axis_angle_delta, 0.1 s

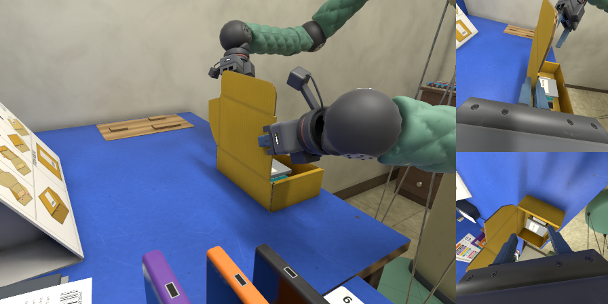R 693 -195 945, 16 62 -77, -69 -49 -53, 61. L 727 35 944, 14 -89 -43, -99 -15 0, 6. Base. Camera 979 497 1145, -32 -86 -40, -94 34 3

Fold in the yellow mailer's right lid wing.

right position: 1.3 -1.0 0.0; rotation: 0.54 0.70 -0.46 16.2; gripper: 5.7
left position: 0.0 0.0 0.0; rotation: 0.29 -0.60 0.74 0.1; gripper: 0.0
base: 0.0 0.0 0.0
